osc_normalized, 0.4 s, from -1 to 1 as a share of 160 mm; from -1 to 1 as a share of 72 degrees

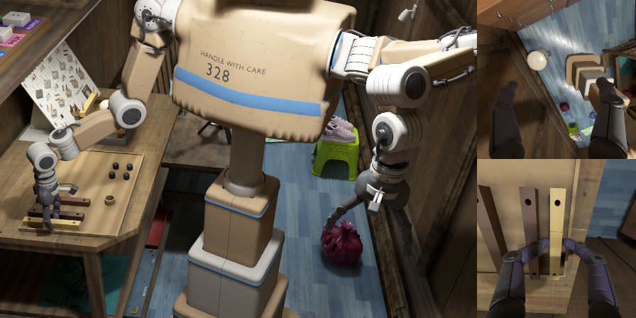R 282 -499 34, -1 0 -100, 93 36 -1, 21, tips 0 -19 146, 0 19 147. L 400 394 467, 0 0 -100, 0 -100 0, 126, tips 0 75 146, 0 -74 147. Base. Camera 1153 402 1113, -77 -29 -57, -40 92 7

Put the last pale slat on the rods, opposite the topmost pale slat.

[0.004, 0.001, -0.013, 0.000, 0.000, 0.000, 1.00, 0.000, 0.070, -0.035, 0.000, -0.108, -0.051, 0.000, 0.000, 0.000, 0.000, 0.000, 0.000, -1.00, 0.000, 0.000, 0.000, 0.000, 0.000, 0.000, 0.000, 0.000, 0.000]
